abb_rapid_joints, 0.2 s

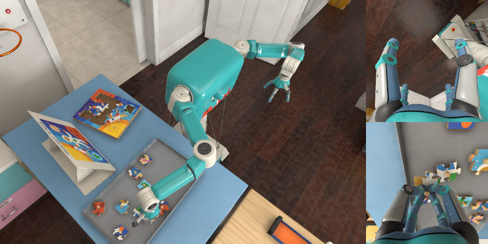R joints 93 43 114 84 -97 -83 116, 278 -710 83, -1 0 -100, -74 67 1, 8, tips 0 -10 123, 10 0 123, 0 11 123, -11 0 123. L joints 81 59 -43 122 -75 110 -7, 369 205 211, 0 0 -100, 0 -100 0, 126, tips 0 73 123, 73 0 123, 0 -73 123, -73 0 123. Torso joints 327. Base. Camera 557 -904 1277, -34 46 -82, 76 65 5
T_ROB_R: MoveAbsJ [92.6,42.7,114.0,83.5,-96.6,-83.3,115.6], vmax, fine, tool0;
T_ROB_R: g_MoveTo 7.6;
T_ROB_R: Set_thumb [0.0,-10.1,122.8];
T_ROB_R: Set_index [9.9,0.0,123.4];
T_ROB_R: Set_middle [0.0,10.8,123.1];
T_ROB_R: Set_ring [-10.8,0.0,123.5];
T_ROB_L: MoveAbsJ [80.9,58.7,-43.0,121.9,-74.8,110.4,-7.0], vmax, fine, tool0;
T_ROB_L: g_MoveTo 126.1;
T_ROB_L: Set_thumb [0.0,72.7,123.1];
T_ROB_L: Set_index [72.8,0.0,123.1];
T_ROB_L: Set_middle [0.0,-72.8,123.1];
T_ROB_L: Set_ring [-72.8,0.0,123.1];
Set_torso [327.1];
Set_base [0.0,0.0,0.0];

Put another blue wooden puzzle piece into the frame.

T_ROB_R: MoveAbsJ [94.7,41.3,113.4,95.9,-96.5,-81.8,111.1], vmax, fine, tool0;
T_ROB_R: g_MoveTo 0.0;
T_ROB_R: Set_thumb [0.0,-4.7,119.9];
T_ROB_R: Set_index [0.4,0.0,118.2];
T_ROB_R: Set_middle [0.0,2.4,118.7];
T_ROB_R: Set_ring [-1.2,0.0,118.4];
Set_base [-0.2,0.0,0.0];
